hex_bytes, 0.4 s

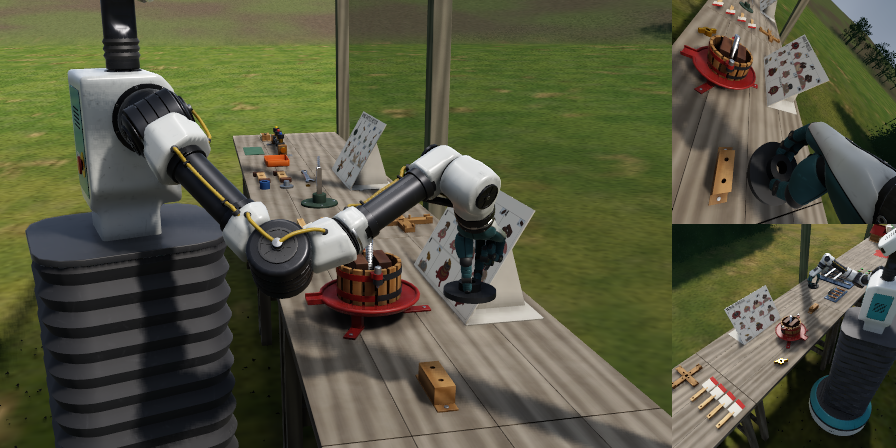R 231 452 1199, 0 100 -1, 35 1 94, 30, tips 15 23 124, 24 68 125, 6 68 126, -10 43 56, -22 42 51. Base. Camera 684, 0 28 96, 100 1 0

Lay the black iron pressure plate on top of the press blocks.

8177FD7D38038037ECD6A800800800800800800800800800800800800800800800800800800
